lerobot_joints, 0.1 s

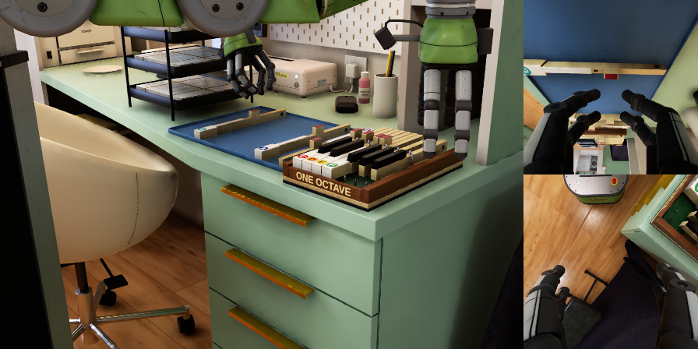R joints -31 28 45 34 129 136 70, 553 94 176, 0 0 -100, 0 100 0, 126, tips 18 -74 147, 18 74 147, -18 74 147, -18 -74 147. L joints 89 35 29 26 72 -134 -164, 180 699 95, 36 -28 -89, 61 79 0, 30, tips 18 23 146, 18 -23 146, -18 -22 146, -18 22 147. Torso joints 680. Base. Camera 472 -701 407, -19 92 -35, 98 19 -3
{"right_j1.pos": -31.4, "right_j2.pos": 28.4, "right_j3.pos": 44.7, "right_j4.pos": 33.9, "right_j5.pos": 128.8, "right_j6.pos": 136.3, "right_j7.pos": 70.2, "right_grip.pos": 100, "right_thumb_x.pos": 18.4, "right_thumb_y.pos": -73.8, "right_thumb_z.pos": 146.7, "right_index_x.pos": 18.4, "right_index_y.pos": 73.6, "right_index_z.pos": 146.7, "right_middle_x.pos": -18.4, "right_middle_y.pos": 73.6, "right_middle_z.pos": 146.7, "right_ring_x.pos": -18.4, "right_ring_y.pos": -73.6, "right_ring_z.pos": 146.7, "left_j1.pos": 89.3, "left_j2.pos": 34.9, "left_j3.pos": 29.2, "left_j4.pos": 25.8, "left_j5.pos": 72.0, "left_j6.pos": -133.9, "left_j7.pos": -164.0, "left_grip.pos": 24, "left_thumb_x.pos": 18.2, "left_thumb_y.pos": 23.1, "left_thumb_z.pos": 146.5, "left_index_x.pos": 18.4, "left_index_y.pos": -22.8, "left_index_z.pos": 146.3, "left_middle_x.pos": -18.4, "left_middle_y.pos": -22.3, "left_middle_z.pos": 146.1, "left_ring_x.pos": -18.4, "left_ring_y.pos": 22.5, "left_ring_z.pos": 146.7, "t1.pos": 680.2, "forward.pos": 0.0, "left.pos": 0.0, "turn_left.pos": 0.0}

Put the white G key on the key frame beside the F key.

{"right_j1.pos": -31.5, "right_j2.pos": 28.4, "right_j3.pos": 44.7, "right_j4.pos": 33.9, "right_j5.pos": 128.8, "right_j6.pos": 136.3, "right_j7.pos": 70.2, "right_grip.pos": 100, "right_thumb_x.pos": 18.4, "right_thumb_y.pos": -73.8, "right_thumb_z.pos": 146.7, "right_index_x.pos": 18.4, "right_index_y.pos": 73.6, "right_index_z.pos": 146.7, "right_middle_x.pos": -18.4, "right_middle_y.pos": 73.6, "right_middle_z.pos": 146.7, "right_ring_x.pos": -18.4, "right_ring_y.pos": -73.6, "right_ring_z.pos": 146.7, "left_j1.pos": 89.2, "left_j2.pos": 34.9, "left_j3.pos": 28.4, "left_j4.pos": 26.4, "left_j5.pos": 71.2, "left_j6.pos": -132.9, "left_j7.pos": -164.7, "left_grip.pos": 24, "left_thumb_x.pos": 18.1, "left_thumb_y.pos": 23.2, "left_thumb_z.pos": 146.4, "left_index_x.pos": 18.4, "left_index_y.pos": -22.6, "left_index_z.pos": 147.0, "left_middle_x.pos": -18.4, "left_middle_y.pos": -22.6, "left_middle_z.pos": 146.2, "left_ring_x.pos": -18.4, "left_ring_y.pos": 22.1, "left_ring_z.pos": 146.2, "t1.pos": 680.2, "forward.pos": 0.0, "left.pos": 0.2, "turn_left.pos": 0.0}
